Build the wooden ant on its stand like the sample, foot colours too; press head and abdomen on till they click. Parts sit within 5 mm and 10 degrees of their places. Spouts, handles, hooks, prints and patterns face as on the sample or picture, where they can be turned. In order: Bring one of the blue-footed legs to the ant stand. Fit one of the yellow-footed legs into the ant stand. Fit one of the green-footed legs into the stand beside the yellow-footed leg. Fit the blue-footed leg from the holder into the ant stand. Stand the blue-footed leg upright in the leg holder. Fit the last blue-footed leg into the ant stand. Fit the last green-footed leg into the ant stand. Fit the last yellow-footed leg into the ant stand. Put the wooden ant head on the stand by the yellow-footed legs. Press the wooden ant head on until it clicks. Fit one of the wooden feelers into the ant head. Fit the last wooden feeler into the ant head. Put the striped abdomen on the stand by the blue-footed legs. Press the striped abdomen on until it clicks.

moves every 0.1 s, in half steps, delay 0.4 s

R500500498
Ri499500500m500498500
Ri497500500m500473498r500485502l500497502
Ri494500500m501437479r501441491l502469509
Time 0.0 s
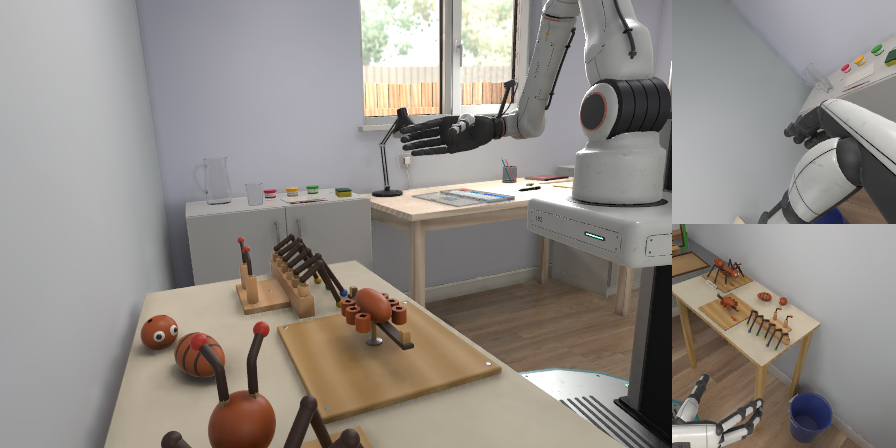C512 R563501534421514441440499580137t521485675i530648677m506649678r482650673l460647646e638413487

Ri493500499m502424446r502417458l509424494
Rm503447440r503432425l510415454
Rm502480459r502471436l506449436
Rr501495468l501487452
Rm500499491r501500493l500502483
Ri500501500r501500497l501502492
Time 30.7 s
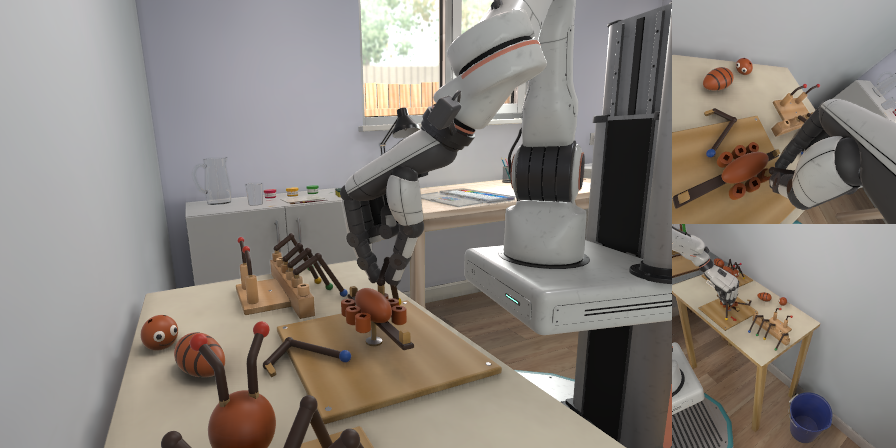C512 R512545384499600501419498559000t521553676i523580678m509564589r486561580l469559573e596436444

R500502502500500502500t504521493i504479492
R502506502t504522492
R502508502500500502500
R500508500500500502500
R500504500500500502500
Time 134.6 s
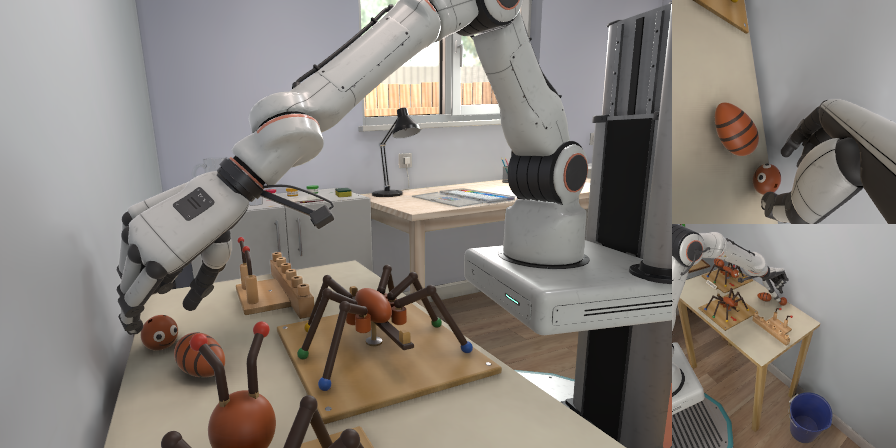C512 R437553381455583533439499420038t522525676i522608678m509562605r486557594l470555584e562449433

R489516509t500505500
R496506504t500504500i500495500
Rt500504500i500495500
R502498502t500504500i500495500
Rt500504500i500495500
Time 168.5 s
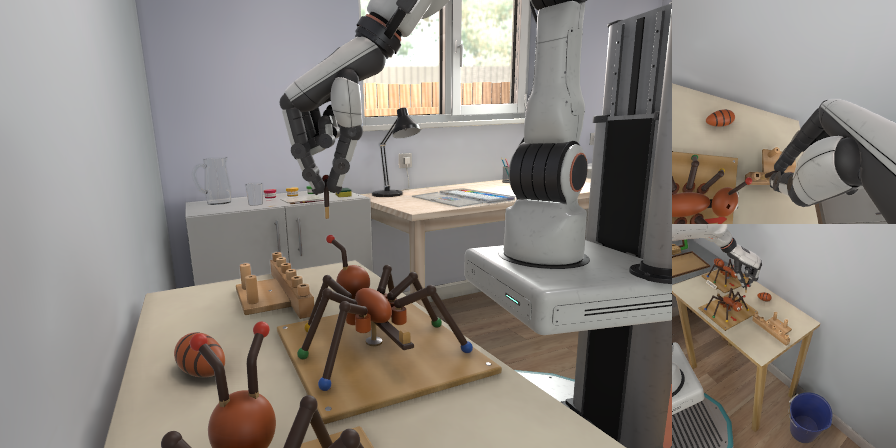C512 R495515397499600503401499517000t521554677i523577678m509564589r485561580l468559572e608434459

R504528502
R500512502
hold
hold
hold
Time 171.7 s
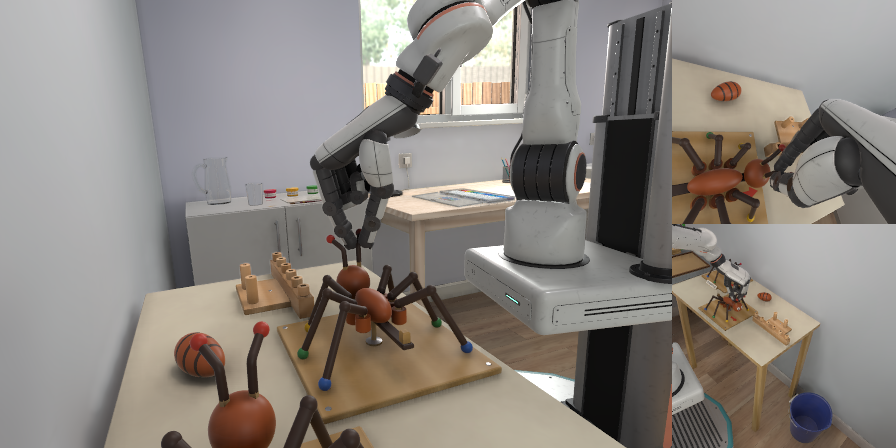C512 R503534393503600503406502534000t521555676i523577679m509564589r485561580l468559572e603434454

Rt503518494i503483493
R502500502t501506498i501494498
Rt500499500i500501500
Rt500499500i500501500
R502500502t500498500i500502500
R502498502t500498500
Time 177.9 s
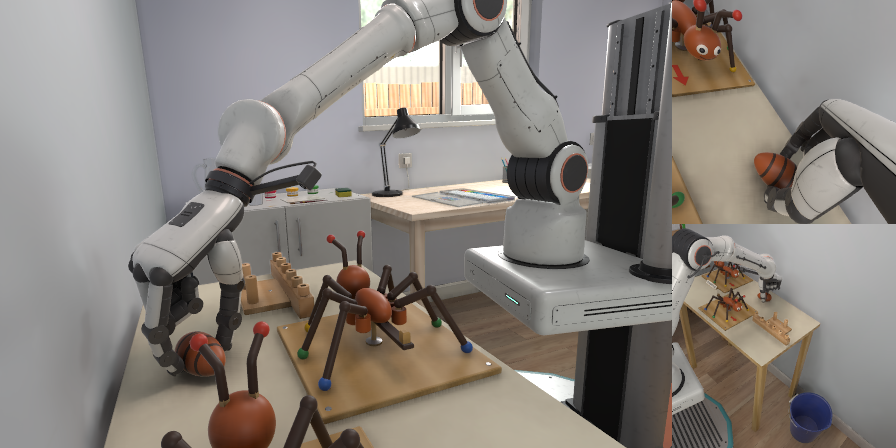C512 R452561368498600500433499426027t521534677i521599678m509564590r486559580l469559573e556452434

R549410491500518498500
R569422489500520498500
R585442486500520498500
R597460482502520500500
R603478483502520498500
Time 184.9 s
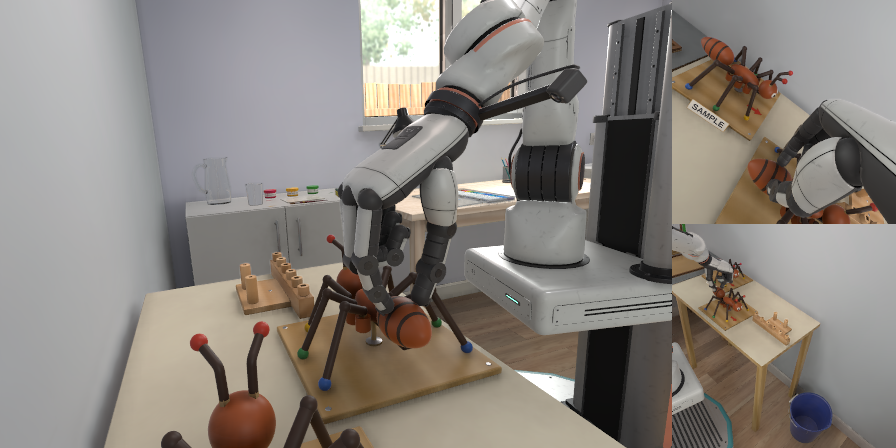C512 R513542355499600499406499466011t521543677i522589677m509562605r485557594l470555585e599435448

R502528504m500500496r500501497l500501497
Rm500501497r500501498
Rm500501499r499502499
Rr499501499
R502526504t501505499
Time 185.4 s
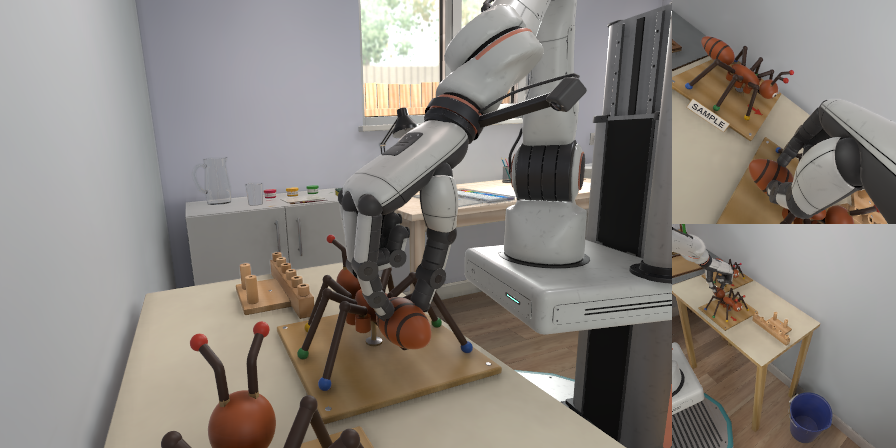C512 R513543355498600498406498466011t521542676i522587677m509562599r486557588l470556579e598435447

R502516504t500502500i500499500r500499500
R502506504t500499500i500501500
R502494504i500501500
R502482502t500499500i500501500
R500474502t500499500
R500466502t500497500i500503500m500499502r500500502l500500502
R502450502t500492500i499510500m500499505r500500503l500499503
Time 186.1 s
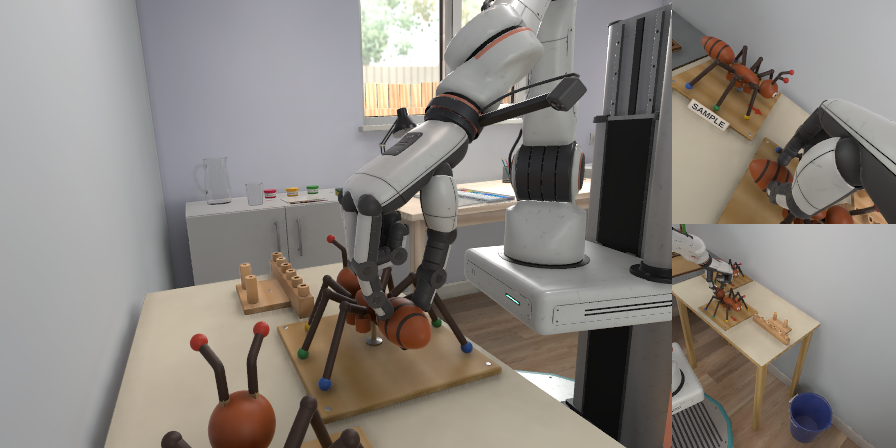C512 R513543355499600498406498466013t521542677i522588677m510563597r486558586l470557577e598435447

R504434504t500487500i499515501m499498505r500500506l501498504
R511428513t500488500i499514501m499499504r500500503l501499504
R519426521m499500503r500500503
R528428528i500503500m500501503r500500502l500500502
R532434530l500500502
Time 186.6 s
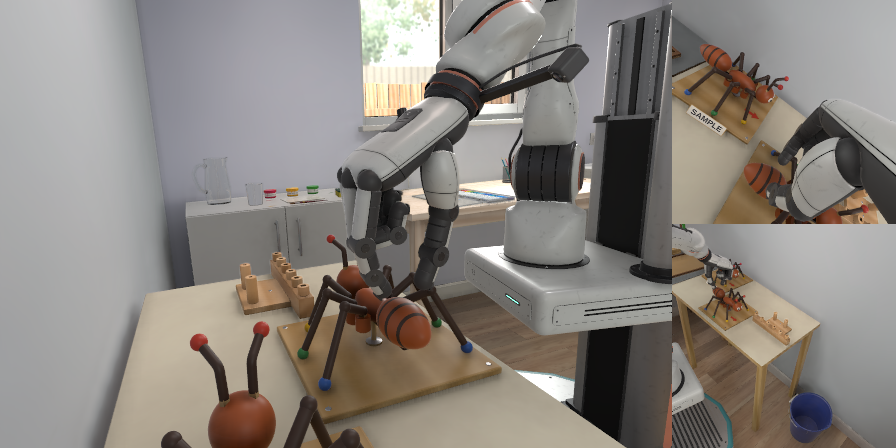C512 R513535355499600498406498466019t521537676i522593677m510562599r486558588l469556579e600435450

R524452526t501500500r500500501
R517470517
R507488509
hold
hold
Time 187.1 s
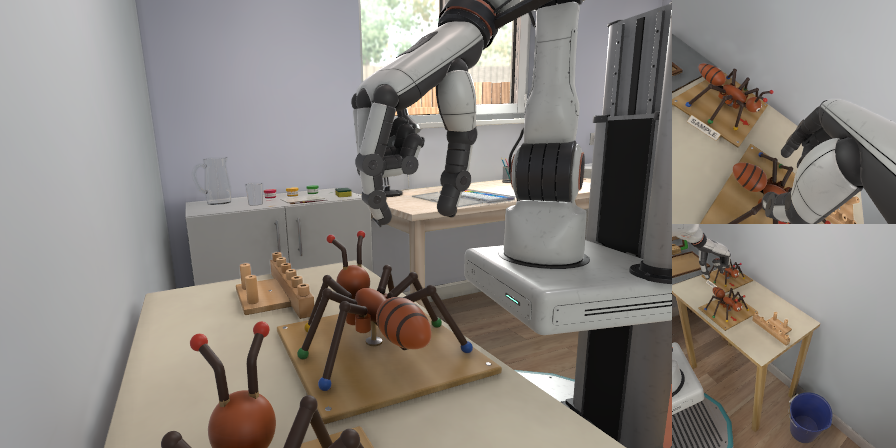C512 R519516361498600498406498466038t521526676i521607678m509561605r486557593l470555584e608435461

hold
hold
hold
hold
hold
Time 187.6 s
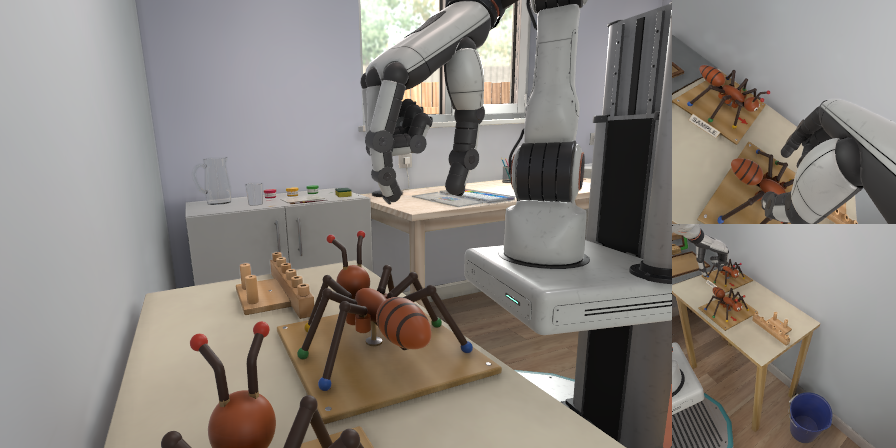C512 R521512363499600499406498466037t521526676i521607678m509561605r486557593l470555585e610435464

hold
hold
hold
hold
hold
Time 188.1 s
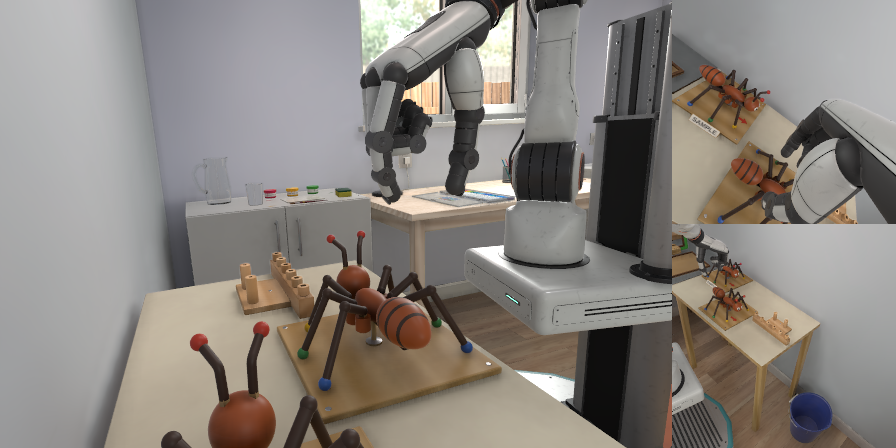C512 R521512363499600499406499466037t521526676i521607678m509561605r486557593l470555585e610435464

hold
hold
hold
hold
hold
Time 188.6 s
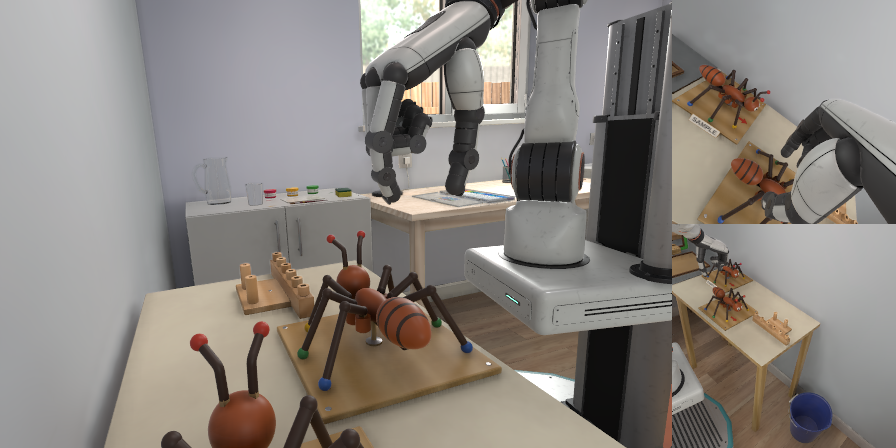C512 R521512363499600499406499466037t521526676i521607678m509561605r486557593l470555585e610435464

done
